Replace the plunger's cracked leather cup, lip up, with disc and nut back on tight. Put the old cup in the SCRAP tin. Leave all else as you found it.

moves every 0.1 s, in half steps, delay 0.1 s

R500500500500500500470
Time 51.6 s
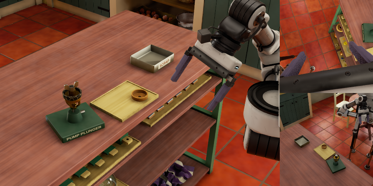C534 R533641461450584479433478571110e606654521

R491500505
R480500513500500498500
R458500526501502494500e494474501
R435502541504504488500e493454503
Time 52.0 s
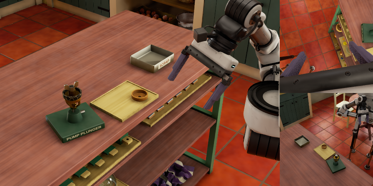C534 R527641464452585480433480571089e604653522

R418502553506504487500e471446506
R409504559506504485500
R407504559507506483500e453436505
R406504561507506481500e456424500
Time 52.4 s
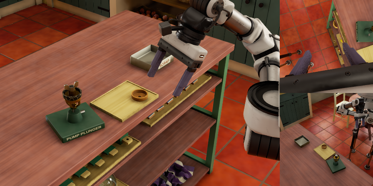C534 R512642475461591483433485572080e596642523

R408504561507506481500e444430498
R406506561507506481500e430438496
R406508561509508481500e433428488
R408508561509508479500e428428483
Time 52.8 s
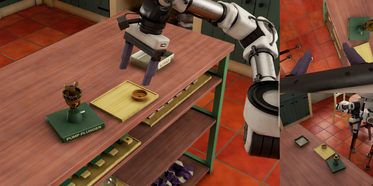C534 R491644489476597489434492575080e584628523

R408508561509506481500
R407510559509506481500
R407514559509506481500
R409516559509506483500
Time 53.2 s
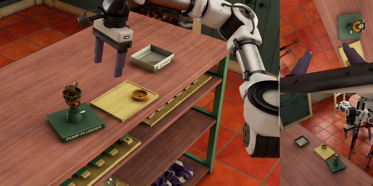C534 R476646500489599494436497577080e565619519

R410520560508506485500
R413524556508504487500
R429524544507504491500
R449520531505502495500
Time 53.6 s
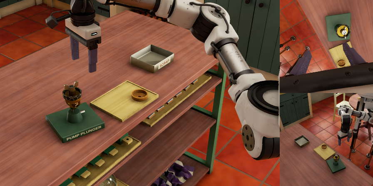C534 R458652512499600499439500579080e546619514

R473512518
hold
R498502502502500500500
hold
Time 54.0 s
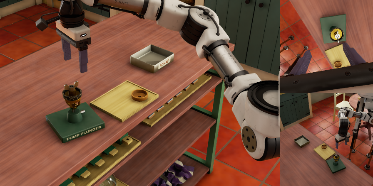C534 R456653514500600500439500579080e542619513

hold
R493508507500502500466
R488518516
R480536527500506500500
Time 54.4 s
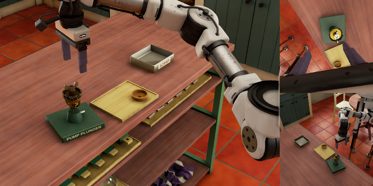C534 R454655516500600500440500580080e541620513

R475552533500508500500
R477562533500510500500
R480564525500508500500
R488552514500506500500
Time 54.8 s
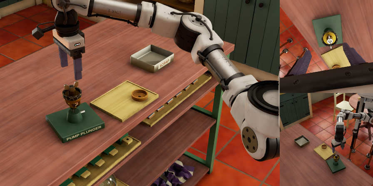C534 R450666521500600500444500583069e538626513

R495540507500504502500
R499520504
hold
hold
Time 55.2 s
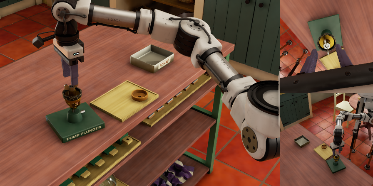C534 R450671522500600500446500584046e538628514

R500516500
R500530500
R500538502
R500532500
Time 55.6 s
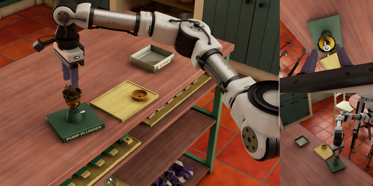C534 R450676522500600500446500584046e539631515

R500520500
hold
hold
R500500500500500498460
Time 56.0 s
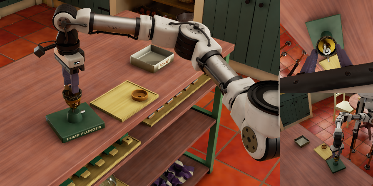C534 R450679522500600500446500584046e539632515

R500500500500500498460
R500500500500500500460
R500498500500500502460
R500498500500500500471
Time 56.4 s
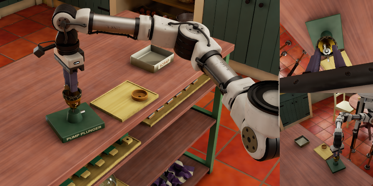C534 R450679522500600500446500584018e539632515

hold
hold
hold
R502500498500484500500
R502500498500466500500
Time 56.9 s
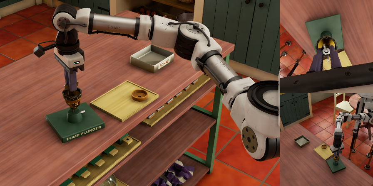C534 R450679522500600500443500582018e539632515

R502500498500442500500
R500500500500422500500
R500500500500412500500
R500500500502410500500
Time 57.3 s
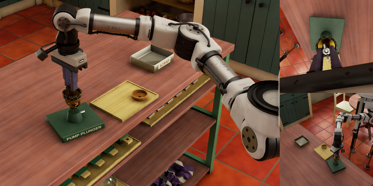C534 R450679522500600500415500553018e539633515

R500500500502410500500
R500500500502412500500
R500500500502428500500
R500500500502450500540
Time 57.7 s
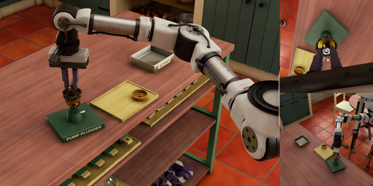C534 R450679522500600499401500489018e539634516

R500500500502474500500
hold
hold
hold
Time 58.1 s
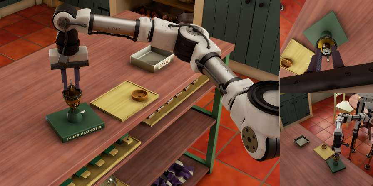C534 R450679522500600500402500478046e538634516

hold
hold
hold
R507496497
R511492494
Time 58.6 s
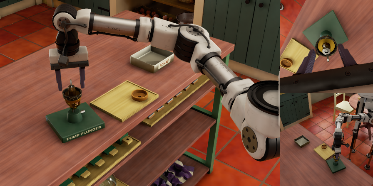C534 R450678522500600500402500478058e539634516

R518488488
R521490483
R531494480
R541498484
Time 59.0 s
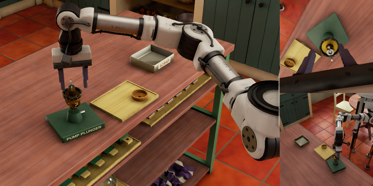C534 R454677519500600500402500478058e543633518

R550500503
R551500524
R538500546
R513498561
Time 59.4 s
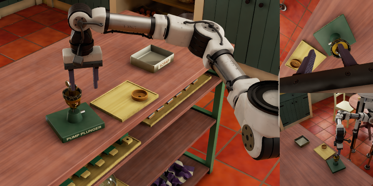C534 R463676522499600500402499478058e552633521

R480500558
R456500542
R440500508
R443498476
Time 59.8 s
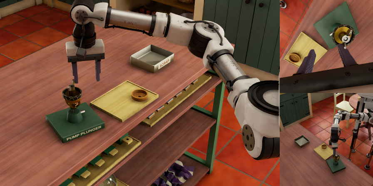C534 R457676530500600500402500478057e545633518

R463500450
R491500440
R524500445
R548500461
